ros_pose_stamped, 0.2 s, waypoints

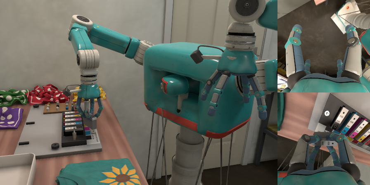R 407 -171 123, 1 0 -100, -69 -73 -1, 24, tips 0 -17 123, 17 0 122, 0 20 122, -20 0 123. L 317 333 301, 1 1 -100, 0 -100 -1, 126, tips 0 73 123, 73 0 123, 0 -73 123, -73 0 123. Base. Camera 817 598 488, -62 -73 -30, -77 64 3
right_pose: {position: {x: 0.4075, y: -0.1710, z: 0.1229}, orientation: {x: -0.930, y: 0.369, z: -0.005, w: 0.003}}
right_gripper: {position: 0.0237}
right_thumb: {thumb_x: 0.0000, thumb_y: -0.0167, thumb_z: 0.1230}
right_index: {index_x: 0.0171, index_y: 0.0000, index_z: 0.1222}
right_middle: {middle_x: 0.0000, middle_y: 0.0204, middle_z: 0.1222}
right_ring: {ring_x: -0.0204, ring_y: 0.0000, ring_z: 0.1229}
left_pose: {position: {x: 0.3166, y: 0.3334, z: 0.3007}, orientation: {x: -1.000, y: 0.001, z: -0.004, w: 0.003}}
left_gripper: {position: 0.1261}
left_thumb: {thumb_x: 0.0000, thumb_y: 0.0727, thumb_z: 0.1231}
left_index: {index_x: 0.0728, index_y: 0.0000, index_z: 0.1231}
left_middle: {middle_x: 0.0000, middle_y: -0.0728, middle_z: 0.1231}
left_ring: {ring_x: -0.0728, ring_y: 0.0000, ring_z: 0.1231}
base: {forward: 0.0000, left: 0.0000, turn_left: 0.000}

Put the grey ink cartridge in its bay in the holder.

right_pose: {position: {x: 0.3998, y: -0.2184, z: 0.1356}, orientation: {x: -0.966, y: 0.257, z: -0.004, w: 0.003}}
right_gripper: {position: 0.0087}
right_thumb: {thumb_x: 0.0000, thumb_y: -0.0049, thumb_z: 0.1168}
right_index: {index_x: 0.0037, index_y: 0.0000, index_z: 0.1150}
right_middle: {middle_x: -0.0020, middle_y: 0.0055, middle_z: 0.1152}
right_ring: {ring_x: -0.0033, ring_y: 0.0000, ring_z: 0.1146}
left_pose: {position: {x: 0.3165, y: 0.3326, z: 0.3009}, orientation: {x: -1.000, y: 0.001, z: -0.004, w: 0.004}}
base: {forward: 0.0001, left: 0.0000, turn_left: 0.000}
